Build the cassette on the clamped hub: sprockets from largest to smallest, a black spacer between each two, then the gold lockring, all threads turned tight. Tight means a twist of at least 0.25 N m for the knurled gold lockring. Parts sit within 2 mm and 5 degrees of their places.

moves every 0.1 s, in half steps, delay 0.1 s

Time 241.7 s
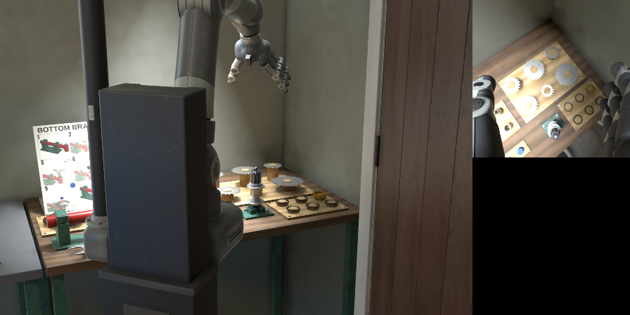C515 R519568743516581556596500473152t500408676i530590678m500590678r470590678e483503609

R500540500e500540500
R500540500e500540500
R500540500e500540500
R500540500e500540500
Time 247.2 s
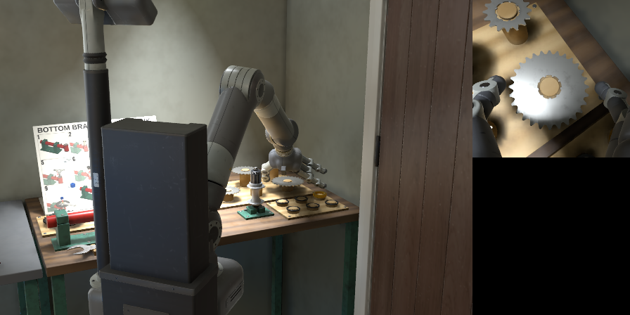C515 R547657759513576564598499481129t500423676i530623659m500575678r470624658e506556634

hold
hold
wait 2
Rt500507500m500492501
Rm500485502
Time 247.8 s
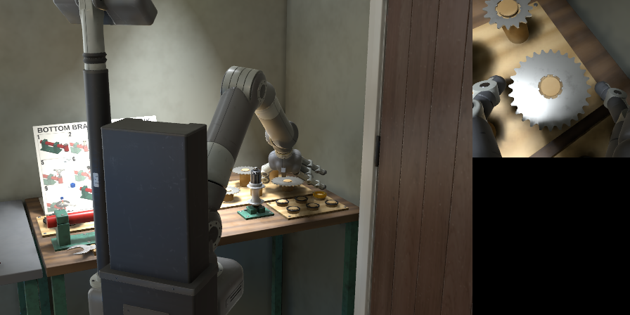C515 R546658759513575565598498482129t500423676i530623659m500575678r470624658e507557634

Rm500486502
Rm500489500
Rt500504499m500488500
Rt500506499m500487500
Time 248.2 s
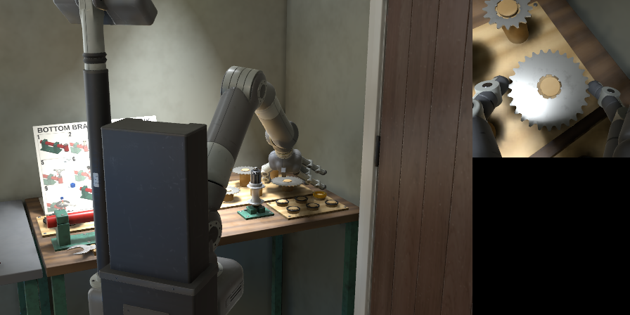C515 R546658759513575565598498482113t500427676i530623659m500564680r470624658e507557634

Rt500507500m500488501
Rt500510501
Rt500512502
Rt500513503
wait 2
R500486500
R499474498
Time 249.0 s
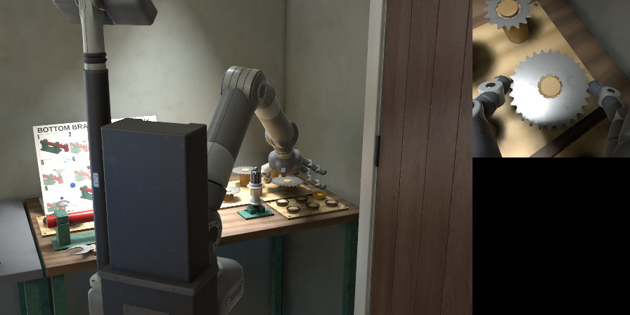C515 R546658759513575565598498482111t500430676i530623659m500565680r470624658e507557634

R498466495
R495464489
R486462473
R476456456
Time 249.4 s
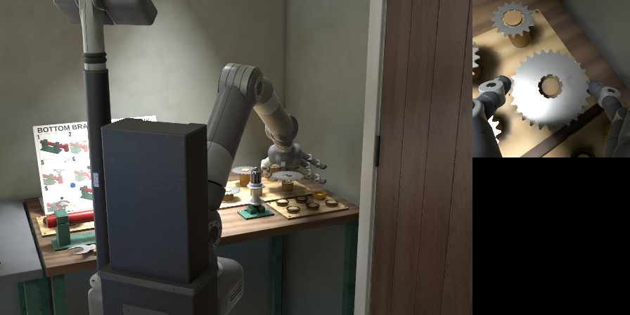C515 R546651758513575565598498482111t500430677i530623659m500565680r470624658e505554632

R468450440
R462446429
R458444422
R458442422
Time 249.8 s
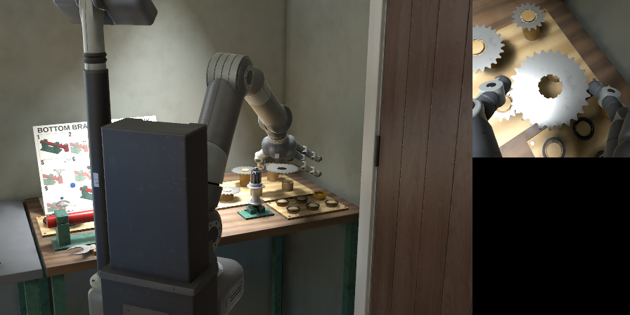C515 R539641746513575565598498482111t500430677i530623659m500565680r470624658e497545619

R458444422498500501500
R458444422
R458448420
R457456419
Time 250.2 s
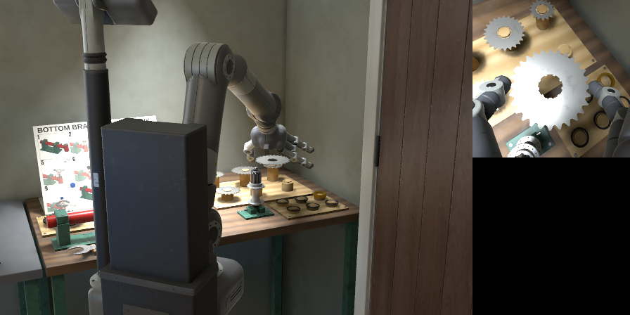C515 R530628729513575565598498482111t500430677i530623659m500565680r470624658e485538600

R454474418
R455492419
R466504434
R476512452
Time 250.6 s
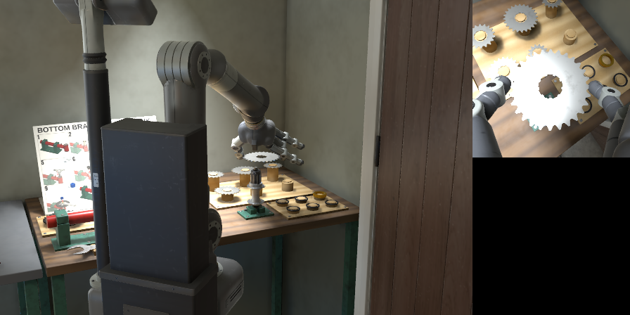C515 R520622711513575565598498482111t500430677i530623659m500565680r470624658e472536582

R486520473
R493526490
R499528498
R500524500
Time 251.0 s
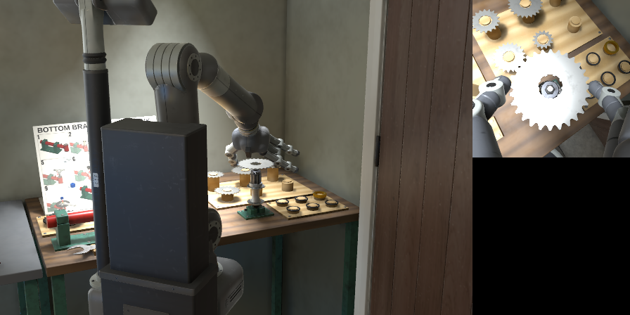C515 R517626704513575565598498482111t500430677i530623659m500565680r470624658e469536577

R499514498
hold
hold
hold
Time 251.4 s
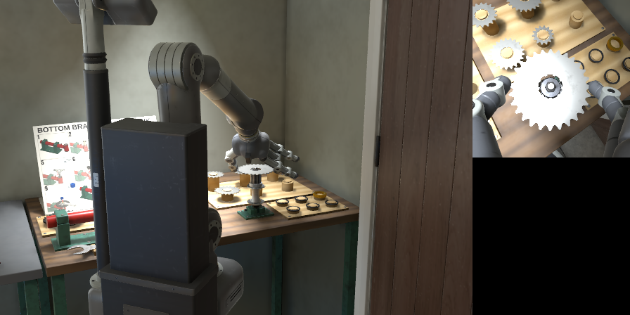C515 R516630704513575565598498482111t500430677i530623659m500565680r470624658e470536578

hold
R502502499
R502504499
R500508500
R499512498
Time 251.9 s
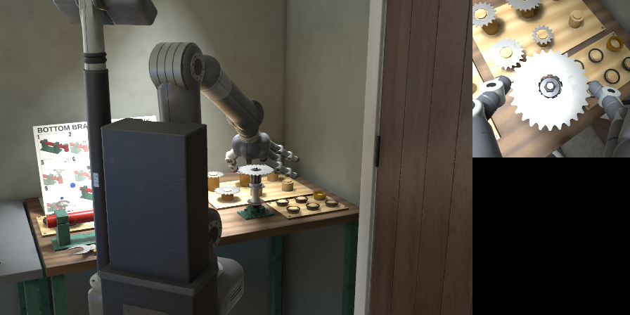C515 R517631704513575565598498482111t500430677i530623659m500565680r470624658e470536578

R499516498
R500516500
R500510500
hold
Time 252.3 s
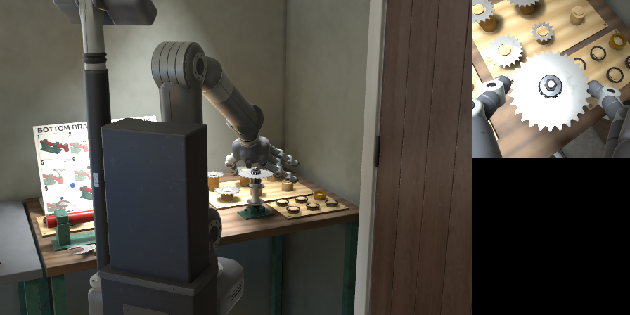C515 R517634704513575564598498482111t500430677i530623659m500565680r470624658e471536579

hold
hold
R500506500
R500516500
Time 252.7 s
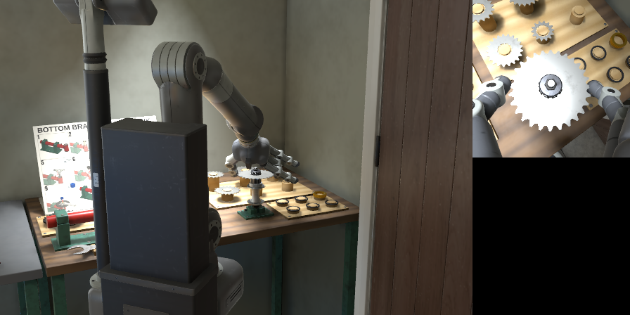C515 R517634704513575565598498482111t500430677i530623659m500565680r470624658e472536579

R500520500
R500520500
R500518500
R502518499
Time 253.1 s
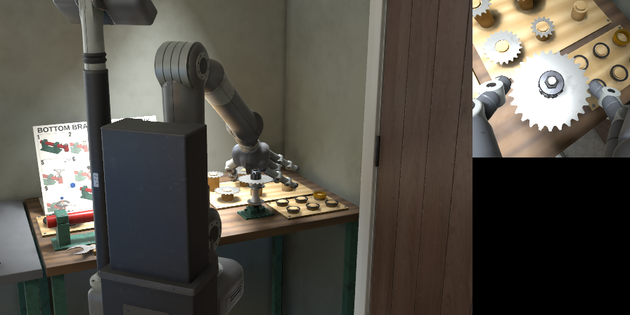C515 R517639704513575564598498482111t500430677i530623659m500565680r470624658e473536581

hold
R500502500
hold
hold
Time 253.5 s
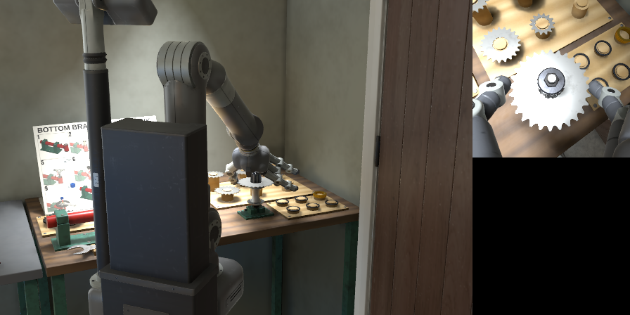C515 R517640704513575565598498482111t500430677i530623659m500565680r470624658e474536582

R500500500t500499500i500501499m500493501r500501499
Rt500501500i500501500m500500501r500501500
Rt500499500m500502500
Rt500498500m500503500
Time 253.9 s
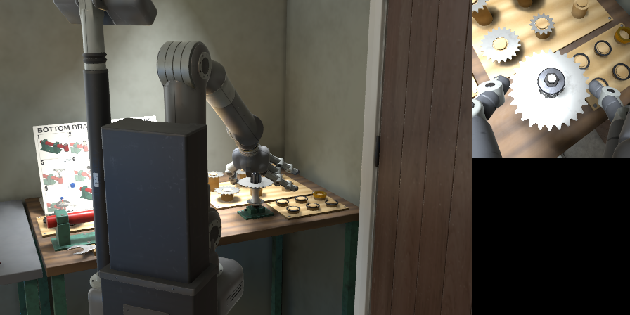C515 R517640704513575565598498482114t500429676i530622659m500566680r470624658e474536582

Rt500496500i500500501m500503500
Rt500491500m500508500
Rt500493500i500501499m500508499
hold
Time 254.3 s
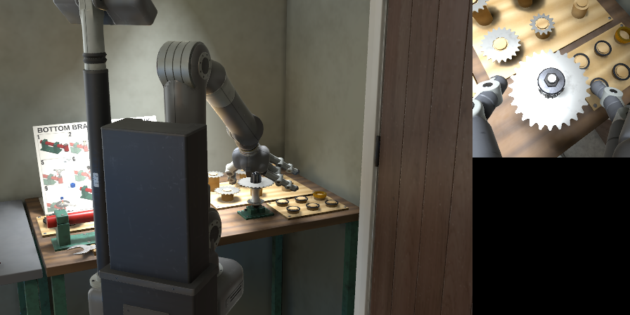C515 R517640704513575565598498482123t500424676i530623658m500570680r470624658e474536582

Rm500503498
Ri500504496m500502499
hold
Rr500501499
Ri500505496
Ri500503497
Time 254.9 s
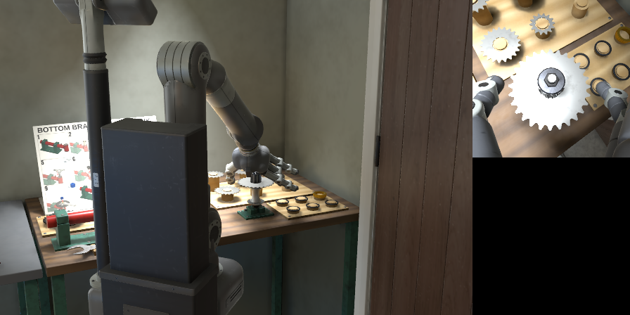C515 R517640704513575565598498482133t500420676i530622660m500577678r470624657e474536582

Rm500501500
R500494500t500509500m500493500
R500484500t500512500m500489500
R499472503m500489500
